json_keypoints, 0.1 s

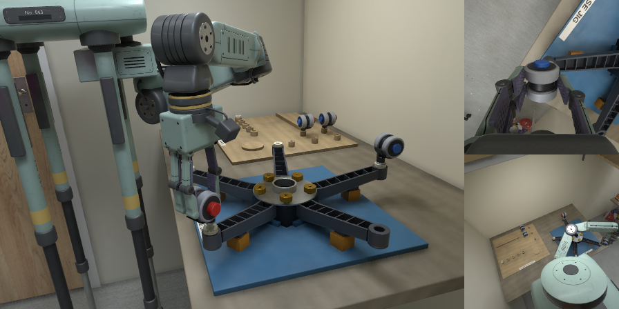R 248 -566 161, 1 1 -100, 83 56 1, 49. Base. Camera 181 -1066 419, 23 91 -35, 96 -26 -6
{"arm": {"points": [247.0, -566.6, 281.3, 219.3, -585.0, 161.0, 276.3, -546.7, 161.7]}, "base": [0.0, 0.0, 0.000]}

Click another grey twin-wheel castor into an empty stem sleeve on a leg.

{"arm": {"points": [246.1, -566.2, 277.3, 222.1, -582.1, 157.1, 271.5, -549.0, 157.6]}}
